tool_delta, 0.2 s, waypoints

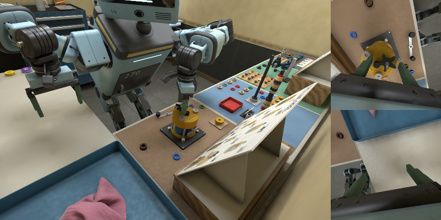R -320 367 475, 0 100 0, -75 0 -66, 110. L 96 434 608, 0 100 0, -10 0 100, 72. Base. Camera 577, 4 61 79, 100 -6 0

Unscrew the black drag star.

R500500500 L503500500500501602500 B499500500
